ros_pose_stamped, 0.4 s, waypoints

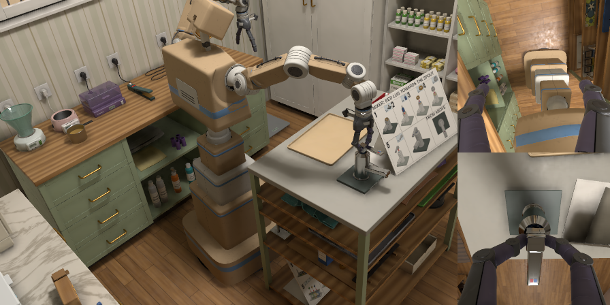R 206 -747 1010, 2 -1 -100, 100 9 2, 18, tips 0 -15 144, 0 20 146. L 321 128 1147, 0 0 -100, 0 -100 0, 126, tips 0 75 146, 0 -74 147. Base. Camera -876 -1661 2035, 39 71 -58, 81 -56 -14
right_pose: {position: {x: 0.2065, y: -0.7469, z: 1.0096}, orientation: {x: 0.674, y: 0.739, z: 0.002, w: 0.011}}
right_gripper: {position: 0.0182}
right_thumb: {thumb_x: 0.0000, thumb_y: -0.0153, thumb_z: 0.1445}
right_index: {index_x: 0.0000, index_y: 0.0195, index_z: 0.1459}
left_pose: {position: {x: 0.3215, y: 0.1278, z: 1.1474}, orientation: {x: -1.000, y: -0.001, z: 0.001, w: 0.000}}
left_gripper: {position: 0.1261}
left_thumb: {thumb_x: 0.0000, thumb_y: 0.0745, thumb_z: 0.1460}
left_index: {index_x: 0.0000, index_y: -0.0740, index_z: 0.1466}
base: {forward: 0.0000, left: 0.0000, turn_left: 0.000}

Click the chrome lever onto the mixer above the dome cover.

right_pose: {position: {x: 0.2060, y: -0.7459, z: 0.9971}, orientation: {x: 0.674, y: 0.739, z: 0.002, w: 0.012}}
right_gripper: {position: 0.0036}
right_thumb: {thumb_x: 0.0000, thumb_y: 0.0233, thumb_z: 0.1178}
right_index: {index_x: 0.0000, index_y: -0.0363, index_z: 0.0984}
left_pose: {position: {x: 0.3212, y: 0.1287, z: 1.1474}, orientation: {x: -1.000, y: -0.001, z: 0.001, w: 0.000}}
